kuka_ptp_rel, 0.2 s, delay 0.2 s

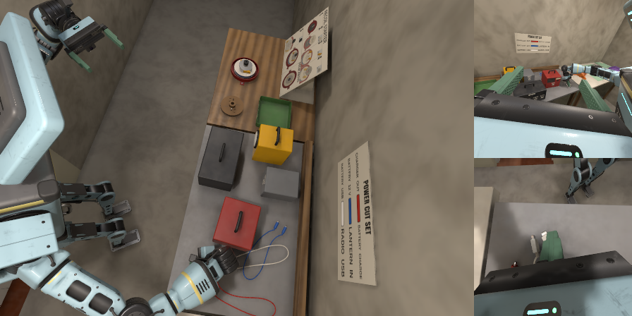R joints 79 59 -67 72 -87 108 -150, 405 -460 828, -54 18 -82, 31 95 0, 0. L joints 71 60 -6 131 -69 52 -8, 403 186 1290, 40 -91 -8, -92 -40 -6, 110. Torso joints 435. Base. Camera 459 -468 1912, 26 30 -92, 90 -43 11

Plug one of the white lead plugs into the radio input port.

R: PTP_REL {A1 0.04, A2 -0.15, A3 -0.10, A4 -0.18, A5 -0.20, A6 0.04, A7 -0.25}
L: PTP_REL {A1 0.26, A2 -0.08, A3 -0.31, A4 0.01, A5 -0.21, A6 -0.03, A7 0.17}
